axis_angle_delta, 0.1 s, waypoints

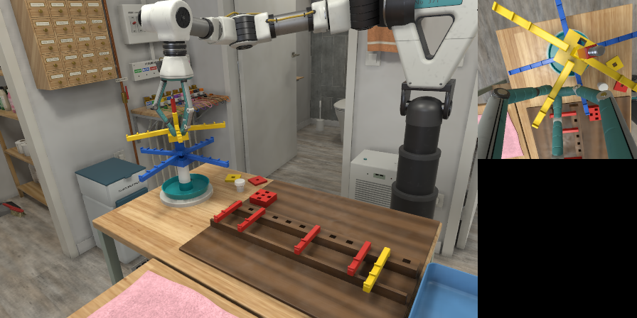R 569 -505 1080, 5 -5 -100, -77 63 -7, 5, tips 0 -16 199, 6 2 197, -4 3 197. Base. Camera 1140 169 1339, -71 -59 -38, -61 79 -7

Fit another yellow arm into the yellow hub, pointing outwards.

position: 0.0 0.0 -0.7; gripper: 2.6; thumb: 0.0 3.1 -1.3; index: -1.4 -2.1 -1.0; middle: 1.4 -2.4 -1.1
base: 0.0 0.1 0.0
